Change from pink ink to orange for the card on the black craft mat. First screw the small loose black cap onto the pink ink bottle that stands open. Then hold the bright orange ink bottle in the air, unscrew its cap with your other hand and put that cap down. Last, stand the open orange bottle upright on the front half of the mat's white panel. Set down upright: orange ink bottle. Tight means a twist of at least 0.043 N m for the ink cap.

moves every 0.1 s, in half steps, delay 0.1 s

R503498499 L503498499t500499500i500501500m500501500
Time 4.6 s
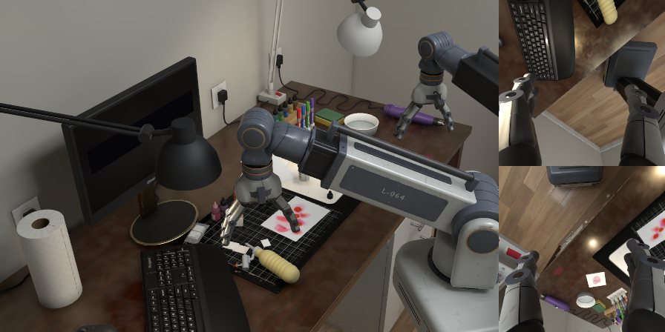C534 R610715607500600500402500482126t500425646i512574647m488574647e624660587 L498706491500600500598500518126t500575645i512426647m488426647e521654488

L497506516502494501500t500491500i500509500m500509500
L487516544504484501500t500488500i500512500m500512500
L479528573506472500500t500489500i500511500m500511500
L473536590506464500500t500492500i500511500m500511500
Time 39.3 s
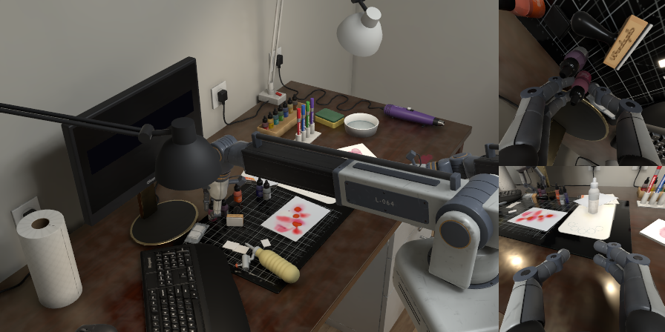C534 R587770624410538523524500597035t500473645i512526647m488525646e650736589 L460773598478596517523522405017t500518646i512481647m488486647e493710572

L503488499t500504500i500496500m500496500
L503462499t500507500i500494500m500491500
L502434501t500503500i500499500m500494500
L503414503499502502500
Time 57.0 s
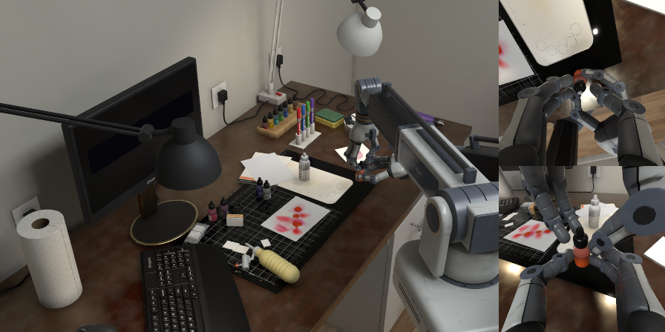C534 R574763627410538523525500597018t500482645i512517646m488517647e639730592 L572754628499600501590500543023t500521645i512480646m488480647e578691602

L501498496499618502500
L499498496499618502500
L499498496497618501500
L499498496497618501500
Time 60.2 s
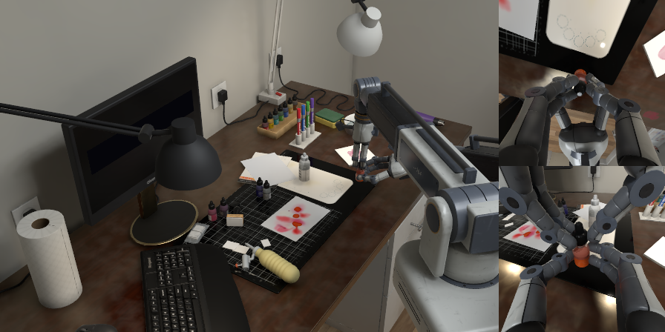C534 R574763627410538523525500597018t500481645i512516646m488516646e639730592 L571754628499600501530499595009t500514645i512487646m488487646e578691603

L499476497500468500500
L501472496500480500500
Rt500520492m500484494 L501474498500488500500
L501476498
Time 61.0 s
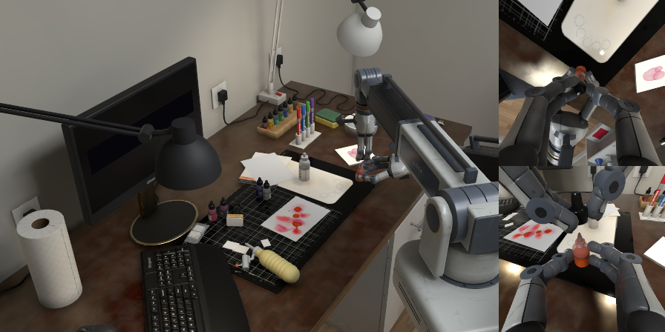C534 R574763627410538523525500597018t500481645i512516646m488517646e639730592 L571747628499600501503499600009t500514645i512487646m488487646e578685603

hold
L482500473500498500500
L462504445500494500500
L443508419500492500500
R496498499 L436510410501492498500
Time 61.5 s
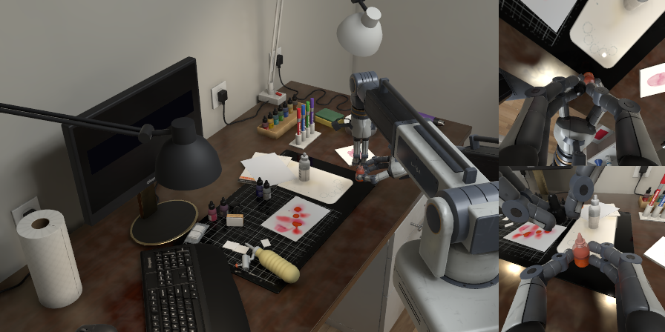C534 R574763627410538523525500597018t500481645i512516646m488517646e639730592 L566748621499600501500499600009t500514645i512487646m488487646e575686598

R478502507 L435524412498494499500
R458506517501500498500 L443540421498494499500
R443508523 L457560441
R439508523 L470574458500496500500
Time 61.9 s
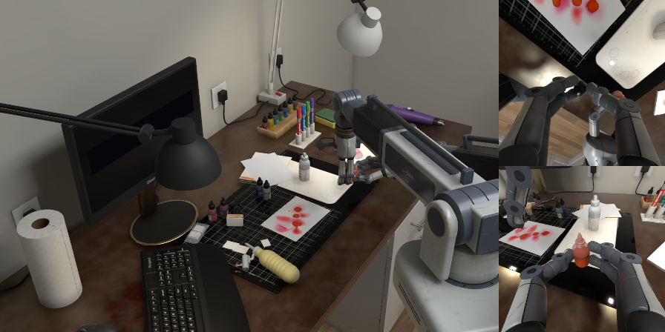C534 R568764630411538523525500597018t500482645i512516646m488517646e635731594 L554754605500600500496500600009t500514645i512487646m488487646e565690583

R439508523501500498500 L483584475
R441510524 L491584484
R453516520 L497570490
R466522514 L498554493
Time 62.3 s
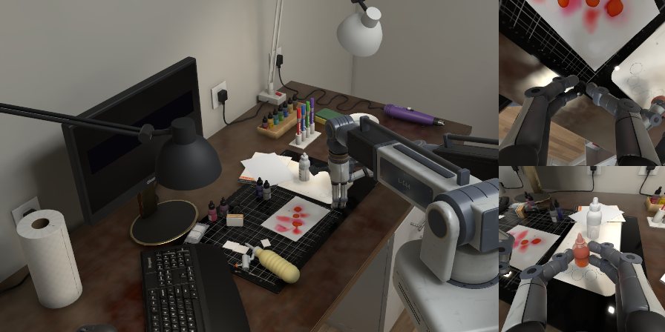C534 R556767635411539523525500597018t500482645i512516646m488517646e624733600 L551771600500600500495500600009t500514645i512487646m488487646e561703577

R483526507 L499534496
R493524502 L499520497
R498516499 L501508498
R501504498
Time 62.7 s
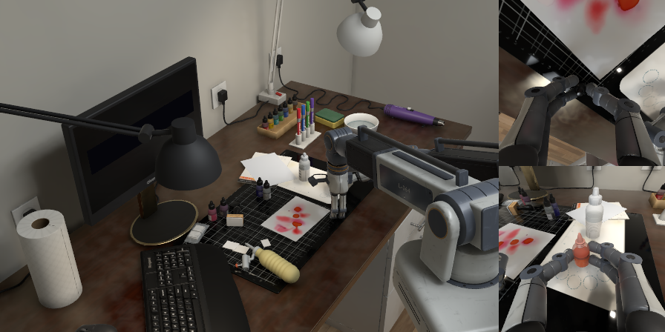C534 R552772636411539523525500597018t500482645i512516646m488517646e619738603 L550778599500600500495500600009t500514645i512487646m488487646e561711577

hold
hold
hold
L501498498500504500500t500495499i500504499m500504499
L501498498500506500500t500501500i500501500m500501500
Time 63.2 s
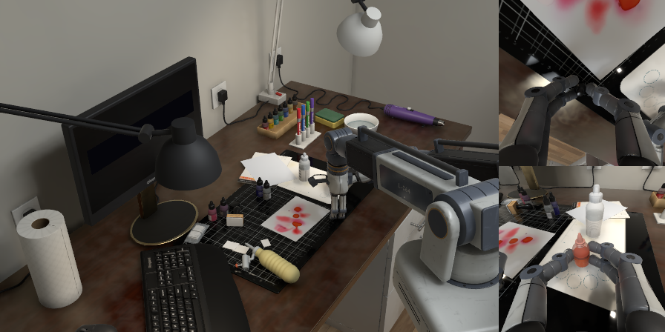C534 R552773636411539523525499597018t500482645i512516646m488517646e619739602 L550778599500600500495500600009t500514645i512487646m488487646e561711577

L501498498500506500500t500501500i500498500m500498500
L500498500500506500500t500503500i500497500m500497500
L500496500t500503500i500496500m500496500
L501488498t500507500i500493500m500493500
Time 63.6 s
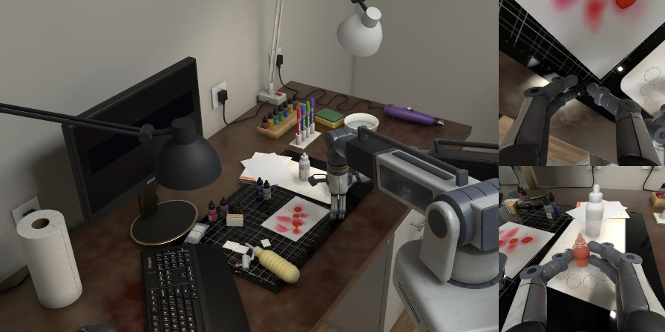C534 R552773636411539523525499597018t500482645i512516646m488517646e619739602 L550778599500600500499500600013t500516645i512486646m488486646e561711577

R501500498 L501466498i500493500m500493500
R501504498 L501444496i500495500m500495500
R501506498 L495426490
R501506498 L488418479
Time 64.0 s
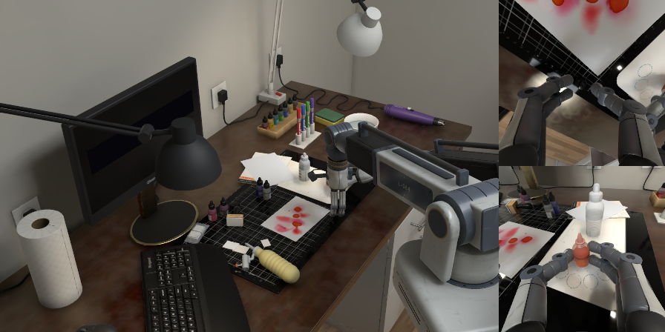C534 R552773636411539523525499597018t500482645i512516646m488517646e619739603 L550773599500600500500500600026t500522645i512479646m488479646e561706577

R501504498 L479416468
R501506498 L475422462
R501506498 L478436465
R503506499 L484454473
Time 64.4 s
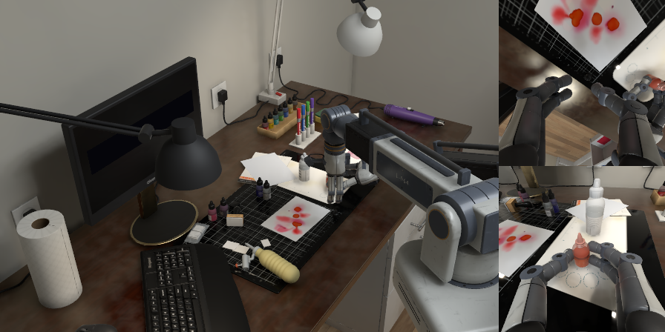C534 R552775636411539523525499597018t500482645i512516646m488517646e619741603 L547757594500600500500500600027t500523645i512478646m488478646e558693571

L493474485
hold
hold
hold
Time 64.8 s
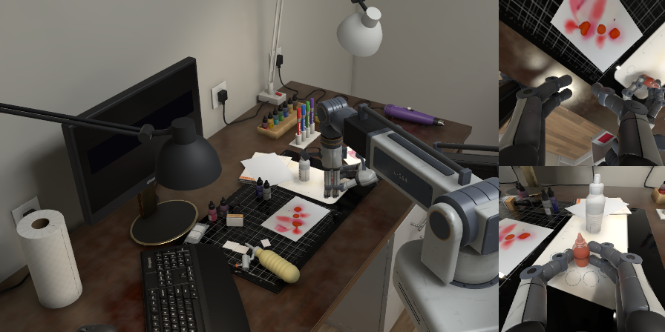C534 R552776636411539523525499597018t500481645i512516646m488516646e619742603 L544751591500600500500500600027t500523645i512478646m488478646e557688568

hold
hold
L502498501
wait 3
Rt500510496i500492497m500492497
R501496498t500499500i500499500m500499500
Rt500499500i500501500m500501500
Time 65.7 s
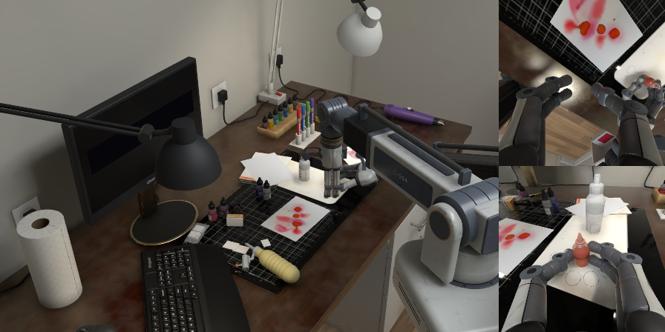C534 R552776636411539523525499597018t500481645i512516646m488517646e619742603 L545751591500600500500500600027t500523645i512478646m488478646e557689569

R503494499t500498500i500503500m500503500
Rt500497500i500504500m500504500
R507492498t500493500i500509500m500509500
R523486493t500493500i500509500
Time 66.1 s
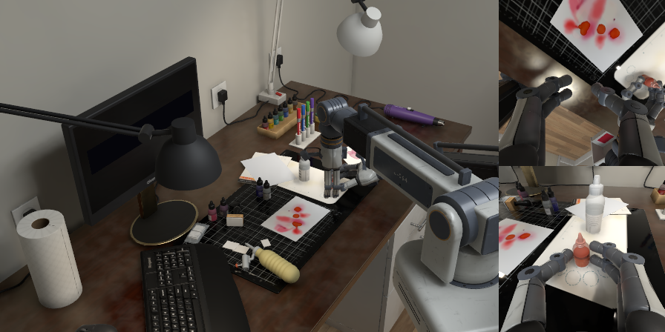C534 R553776636411539523525499597026t500477646i512520647m488520646e619741603 L545751591500600500500500600027t500523645i512478646m488478646e557689569

R540478488m500506500
R549470485m500503500
R549462485
R553448487
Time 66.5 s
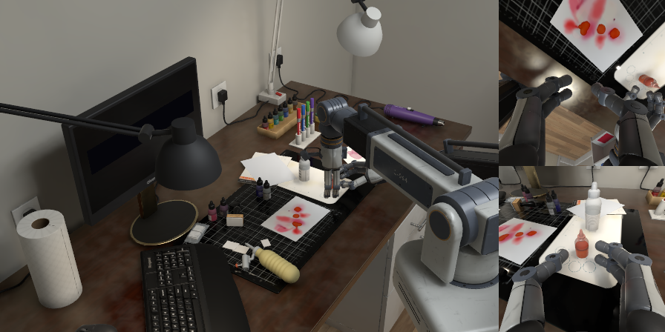C534 R560771634411539523525499597039t500471646i512528647m488527647e625738600 L545751591500600500500500600027t500523645i512478646m488478646e557689569

R554438485
R545442486
R533456490
R516474495 L501498498
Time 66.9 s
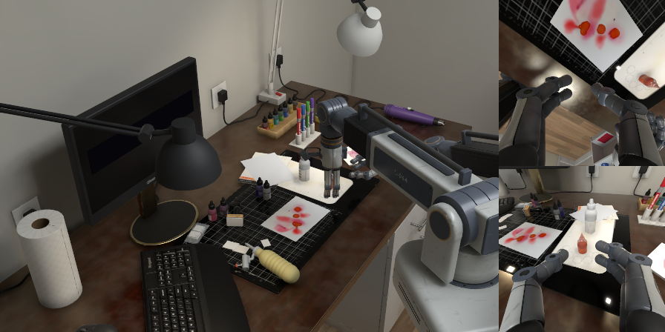C534 R570761631411539524525499597039t500471646i512528647m488528647e634729597 L545751591500600500500500600027t500523645i512478646m488478646e557689569

hold
hold
hold
hold
